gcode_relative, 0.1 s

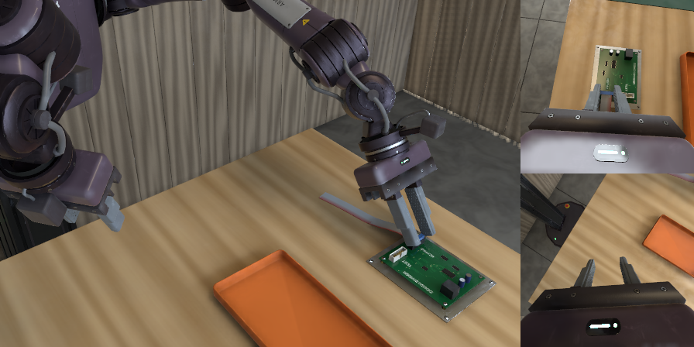R 560 -204 159, -20 41 -89, 91 42 -1, 46. L 809 150 34, 59 -11 -80, -19 -98 0, 24. Camera 1022 -454 570, -52 62 -58, 76 65 0

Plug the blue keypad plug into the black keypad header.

T2 G91 G1 X-0.7 Y0.0 Z1.1 A0.0 B0.4 C0.0 S0.1
